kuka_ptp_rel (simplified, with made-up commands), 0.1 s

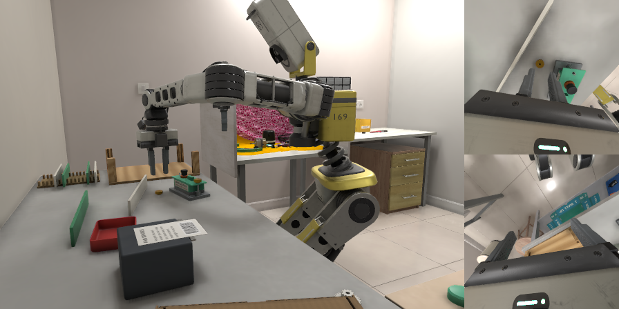R joints 99 52 -75 129 -71 103 -99, 310 -172 915, 0 0 -100, 0 100 0, 110. L joints 100 37 -103 87 -81 84 -11, 501 180 818, 0 0 -100, -87 -50 0, 28. Torso joints 260. Base. Camera 284 1124 1022, 0 -99 -17, -100 1 -2

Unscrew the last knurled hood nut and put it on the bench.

L: PTP_REL {A1 0.11, A2 2.13, A3 0.64, A4 3.08, A5 -0.36, A6 0.47, A7 -8.24}
